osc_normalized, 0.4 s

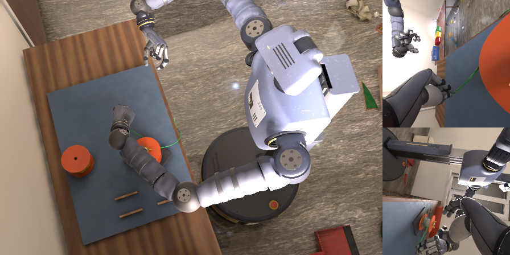R 437 -287 1010, 40 75 -53, -86 51 8, 37, tips 15 21 124, 24 72 126, 6 73 126, -10 40 66, -22 39 60. L 594 -127 913, 44 -38 -82, 61 79 -4, 0, tips 17 -47 124, 25 -51 126, 7 -47 126, -10 -43 56, -22 -41 51. Base. Camera 429 506 2355, -7 -36 -93, -99 15 1

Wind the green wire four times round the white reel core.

[0.000, 0.000, 0.000, 0.000, 0.000, 0.000, 0.25, 0.000, 0.000, 0.000, 0.000, 0.000, 0.000, 0.000, 0.000, 0.000, 0.000, 0.000, 0.000, 0.000, 0.000, 0.000, 0.124, 0.113, -0.010, -0.005, 0.004, 0.077, 1.00, 0.000, 0.000, 0.000, 0.000, 0.000, 0.000, 0.000, 0.000, 0.000, 0.000, 0.000, 0.000, 0.000, 0.000, 0.000, 0.000, 0.000, 0.000]
